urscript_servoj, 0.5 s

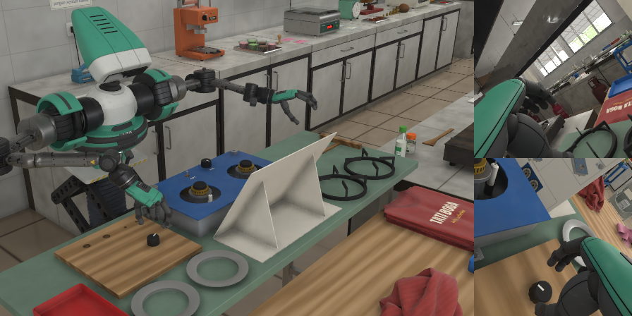R joints 103 73 -93 116 83 -53 13, 520 -220 82, -1 1 -100, 85 53 0, 53, tips 15 13 124, 23 81 126, 6 81 125, -10 41 65, -22 39 59. L joints 118 103 -103 122 14 -47 76, 545 514 226, 64 31 -71, -63 -33 -71, 73, tips 15 -3 125, 21 -91 126, 4 -91 125, -12 -91 122, -27 -91 108. Torso joints 188. Base. Camera 1598 -1089 872, -60 69 -40, 76 65 0
servoj([1.8000, 1.2708, -1.6162, 2.0195, 1.4426, -0.9208, 0.2342]) # right
rq_move(113) # right
set_thumb([0.015, 0.013, 0.124]) # right
set_index([0.023, 0.081, 0.126]) # right
set_middle([0.006, 0.081, 0.125]) # right
set_ring([-0.010, 0.041, 0.065]) # right
set_little([-0.022, 0.039, 0.059]) # right
servoj([2.0647, 1.8031, -1.8029, 2.1301, 0.2432, -0.8290, 1.3350]) # left
rq_move(60) # left
set_thumb([0.015, -0.003, 0.125]) # left
set_index([0.021, -0.091, 0.126]) # left
set_middle([0.004, -0.091, 0.125]) # left
set_ring([-0.012, -0.091, 0.122]) # left
set_little([-0.027, -0.091, 0.108]) # left
set_torso([0.188])
set_base([0.000, 0.000, 0.0000])

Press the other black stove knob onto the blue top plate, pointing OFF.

servoj([1.7845, 1.2644, -1.6188, 1.9603, 1.4779, -0.8999, 0.1462]) # right
rq_move(112) # right
set_little([-0.021, 0.039, 0.060]) # right
servoj([2.0651, 1.8028, -1.8025, 2.1301, 0.2437, -0.8299, 1.3344]) # left
set_middle([0.004, -0.091, 0.126]) # left
set_ring([-0.013, -0.091, 0.122]) # left
set_little([-0.027, -0.093, 0.107]) # left
set_base([0.000, 0.000, -0.0002])
